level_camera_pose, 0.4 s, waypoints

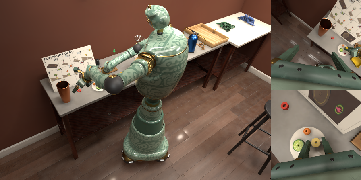R -242 1266 1388, -44 90 -1, -4 -1 100, 38. L -304 963 1009, -48 83 27, 49 0 87, 110. Base. Camera 1289, 4 69 72, 100 -6 0
R440816597456590499496499600038 L424741502452583527549500587110 B500500500

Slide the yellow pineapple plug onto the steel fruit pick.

R440816597456590499496499600000
